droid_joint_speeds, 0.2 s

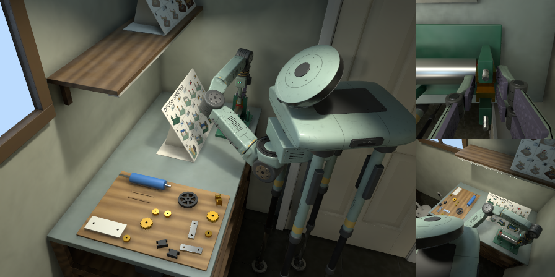R joints 44 115 81 82 66 102 -105, 234 -536 120, 0 1 -100, -43 -90 -1, 27. Torso joints 585. Base. Camera 653 1026 1082, -13 -78 -61, -99 14 3

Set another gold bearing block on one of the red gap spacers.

[0.00, 0.00, 0.00, 0.00, 0.00, 0.00, 0.00, 0.68, 0.000, 0.000, 0.000, 0.00]
